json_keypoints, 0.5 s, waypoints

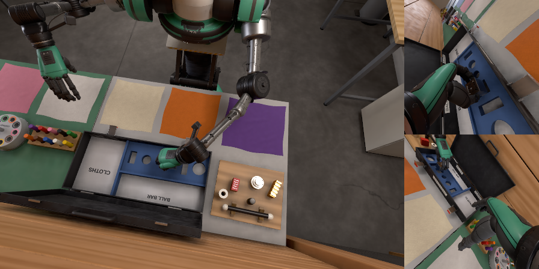R 424 -370 1060, 0 0 -100, 91 42 0, 96, tips 15 -12 123, 21 106 124, 4 106 125, -13 107 122, -28 104 102. L 612 -3 880, 13 1 -99, 0 100 1, 34, tips 15 -22 124, 23 -70 125, 5 -70 125, -10 -43 56, -22 -41 51. Base. Camera 774 134 1687, -35 -4 -94, -16 99 1
{"right": {"points": [424.0, -370.8, 1179.6, 371.2, -394.6, 1059.5, 476.6, -346.2, 1059.7], "thumb": [14.9, -12.0, 123.1], "index": [21.1, 105.6, 124.2], "middle": [3.9, 106.3, 125.3], "ring": [-12.6, 106.7, 121.6], "little": [-28.2, 104.4, 102.2]}, "left": {"points": [596.9, -3.8, 999.2, 612.1, 23.8, 880.3, 612.0, -29.9, 880.0], "thumb": [14.8, -21.6, 124.0], "index": [23.1, -70.2, 125.3], "middle": [5.4, -70.4, 125.1], "ring": [-9.8, -42.6, 55.6], "little": [-21.7, -41.4, 51.2]}, "base": [0.0, 0.0, 0.000]}

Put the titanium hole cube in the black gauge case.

{"right": {"points": [423.5, -370.9, 1179.7, 370.8, -394.7, 1059.6, 476.2, -346.2, 1059.7]}, "left": {"points": [593.9, -7.7, 997.7, 609.2, 12.6, 878.9, 609.2, -26.4, 878.6], "thumb": [17.5, -57.4, 110.4], "index": [21.3, -51.3, 119.4], "middle": [5.2, -53.4, 118.1], "ring": [-10.1, -42.1, 56.0], "little": [-21.3, -41.4, 51.2]}, "base": [0.1, -0.1, 0.000]}
